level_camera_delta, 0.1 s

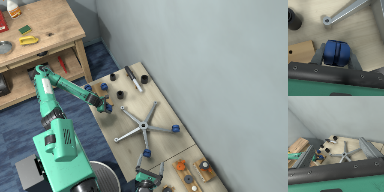R 87 1250 339, 21 22 95, 91 32 -28, 110. L -203 1695 854, 53 85 5, 8 1 -100, 49. Base. Camera 1781, 3 87 50, 100 -4 0

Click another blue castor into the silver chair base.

R500500500 L499501448500510501487 B500500500
